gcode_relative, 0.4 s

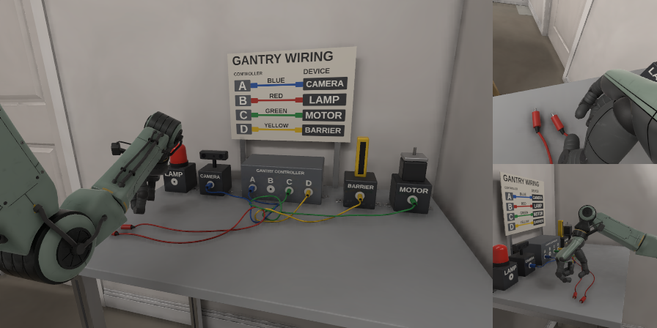R 539 133 50, -28 8 -96, 67 73 -13, 16, tips 22 31 128, 23 80 130, 8 53 89, -14 48 80. Base. Camera -56 -396 398, 90 32 -29, 32 -95 -3

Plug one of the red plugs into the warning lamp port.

G91 G1 X-5.9 Y11.2 Z-10.9 A9.2 B3.3 C-12.3 S14.9
M100 (thumb) 0.0 0.9 -0.1
M100 (middle) 0.0 -0.3 0.9
M100 (ring) 1.0 0.0 0.2
